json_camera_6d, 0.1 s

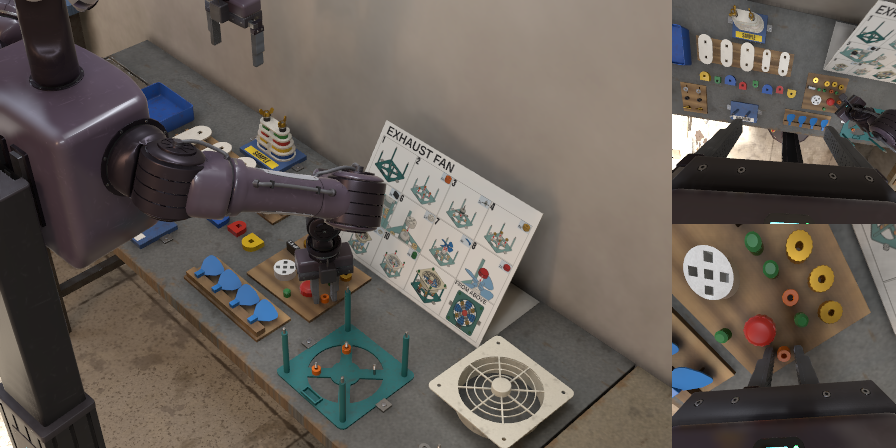R -23 147 2021, 0 76 65, 98 -15 16, 27. L -194 -343 1912, 1 76 65, 73 44 -52, 110. Base. Camera 1452, -1 -76 -65
{"right": {"position": [-0.023, 0.147, 2.021], "rotation": [-0.219, -0.638, 0.739, 0.976, -0.146, 0.162], "gripper": 0.027}, "left": {"position": [-0.194, -0.343, 1.912], "rotation": [0.682, -0.481, 0.551, 0.732, 0.440, -0.520], "gripper": 0.110}, "base": [0.000, 0.000, 0.000]}

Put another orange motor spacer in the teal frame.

{"right": {"position": [-0.023, 0.147, 2.020], "rotation": [-0.218, -0.638, 0.738, 0.976, -0.147, 0.161], "gripper": 0.007}, "left": {"position": [-0.194, -0.342, 1.912], "rotation": [0.682, -0.481, 0.552, 0.732, 0.441, -0.520], "gripper": 0.110}, "base": [0.000, 0.000, 0.000]}
